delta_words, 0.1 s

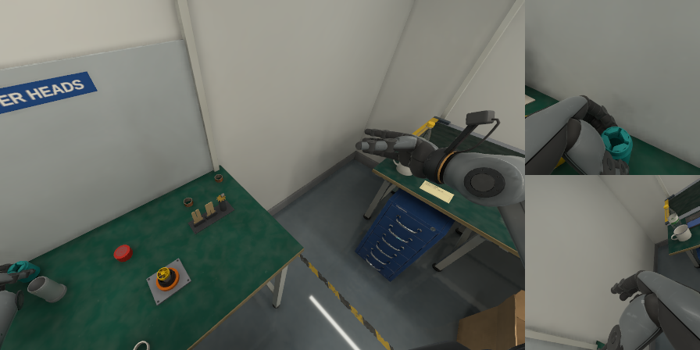R 238 286 402, -85 20 49, 53 34 78, 96, tips 17 -13 122, 29 106 123, 6 107 125, -18 107 121. L -746 669 258, 6 76 65, 99 1 -10, 42, tips 16 -16 124, 26 -75 125, 6 -75 125, -13 -42 57. Base. Head -10 45. Camera 725, 0 70 71, 100 0 0

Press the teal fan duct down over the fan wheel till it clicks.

R right 1 near 1 L right 41 up 29 away 6 tipaway 0 close 15t504463489i498519496m500519494r500501500 B500500500
